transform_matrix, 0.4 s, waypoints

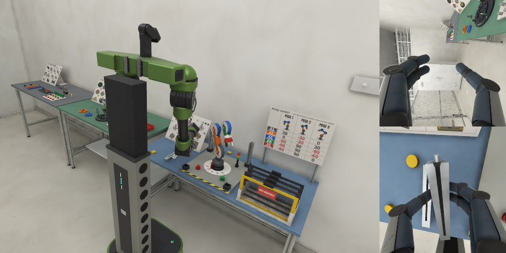R 524 74 890, 25 17 -95, 18 -98 -13, 22, tips 0 -24 144, 12 15 146, -12 15 146. L 180 661 1175, 22 97 -7, -2 -7 -100, 49, tips 0 34 146, 12 -33 146, -12 -32 146. Base. Camera -854 -928 1842, 75 52 -41, 59 -80 6
right matrix: 0.952 0.179 0.247 0.524 0.139 -0.975 0.171 0.074 0.272 -0.129 -0.954 0.890; gripper: 0.022; thumb: 0.000 -0.024 0.144; index: 0.012 0.015 0.146; middle: -0.012 0.015 0.146
left matrix: 0.975 -0.018 0.220 0.180 -0.220 -0.071 0.973 0.661 -0.002 -0.997 -0.073 1.175; gripper: 0.049; thumb: 0.000 0.034 0.146; index: 0.012 -0.033 0.146; middle: -0.012 -0.032 0.146
base: 0.000 0.000 0.000

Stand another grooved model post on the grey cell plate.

right matrix: 0.701 0.441 0.560 0.518 0.219 -0.881 0.420 0.073 0.679 -0.172 -0.714 0.957; gripper: 0.007; thumb: 0.000 0.006 0.131; index: 0.012 -0.011 0.133; middle: -0.012 -0.011 0.133
left matrix: 0.975 -0.018 0.220 0.180 -0.221 -0.071 0.973 0.661 -0.002 -0.997 -0.073 1.175; thumb: 0.000 0.034 0.145; middle: -0.012 -0.033 0.146
